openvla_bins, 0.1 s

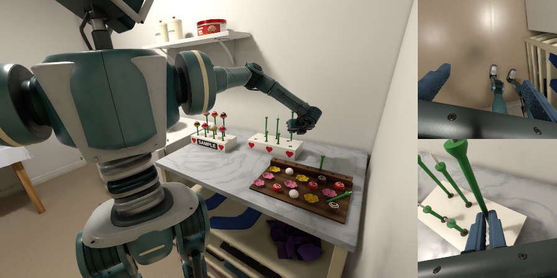R 433 -43 999, 4 26 96, 100 -5 -3, 7. L -679 -28 832, 8 92 38, 92 -21 33, 110. Base. Camera 508, -8 -92 -38

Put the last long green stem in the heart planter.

128 128 129 129 128 128 1 128 128 128 128 128 128 255 128 128 128
